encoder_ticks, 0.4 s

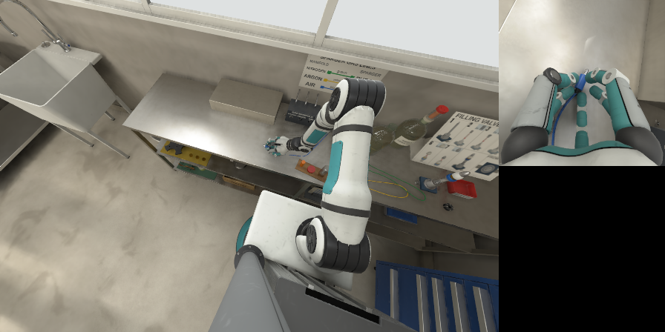R joints -11 60 108 -81 -42 124, 528 260 26, 12 70 -71, 90 -38 -22, 26, tips 0 -21 147, 21 -7 147, 13 18 147, -12 17 147, -21 -7 146. Torso joints 806. Base. Camera -1 208 908, 38 13 -92, 33 -94 0
1924,2735,3280,1130,1570,3457,26,0,-21,147,21,-7,147,13,18,147,-12,17,147,-21,-7,146,806,0,0,2048

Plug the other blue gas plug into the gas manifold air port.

1922,2740,3277,1134,1570,3455,15,0,-15,147,14,-5,147,9,12,147,-9,13,147,-15,-5,146,806,0,0,2048
